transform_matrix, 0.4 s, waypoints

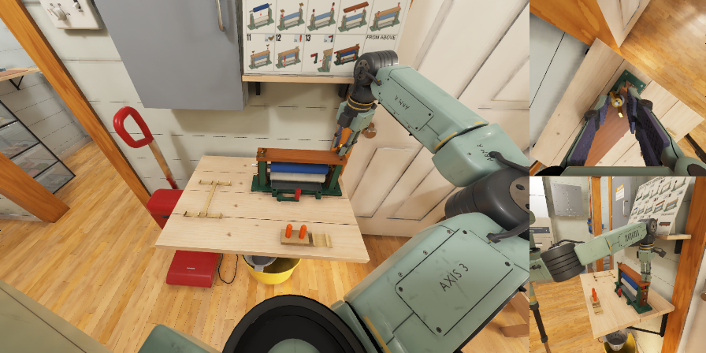R 813 -29 192, 13 4 -99, -60 -79 -11, 29. Base. Head 21 43. Camera 233 30 539, 68 26 -69, 36 -93 0
matrix: 0.788 -0.601 0.131 0.813 -0.610 -0.791 0.043 -0.029 0.078 -0.114 -0.990 0.192; gripper: 0.029
base: 0.000 0.000 0.000
head: 0.369 0.758

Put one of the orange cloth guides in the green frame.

matrix: 0.808 -0.574 0.130 0.808 -0.583 -0.811 0.047 -0.029 0.078 -0.114 -0.990 0.205
head: 0.367 0.756
